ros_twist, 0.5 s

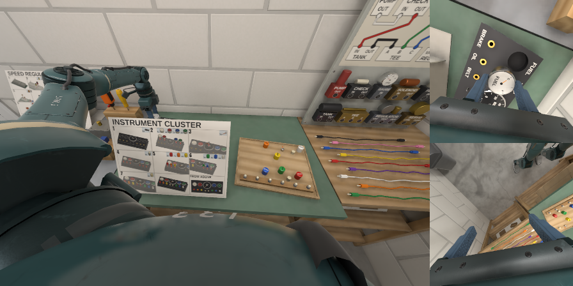R 313 -475 446, 0 0 -100, 0 100 0, 110. L 464 624 115, 0 0 -100, 83 55 -1, 54. Base. Head 31 47. Camera 97 41 575, 58 35 -73, 52 -86 0

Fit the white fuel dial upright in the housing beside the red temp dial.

right_twist: {linear: {x: 0.000, y: 0.000, z: 0.000}, angular: {x: 0.00, y: 0.00, z: 0.00}}
right_gripper: {position: 0.110}
left_twist: {linear: {x: 0.000, y: 0.000, z: 0.000}, angular: {x: 0.00, y: 0.00, z: 0.00}}
left_gripper: {position: 0.044}
cmd_vel: {linear: {x: -0.061, y: 0.137}, angular: {z: -0.121}}
head: {pan: 0.00, tilt: 0.00}
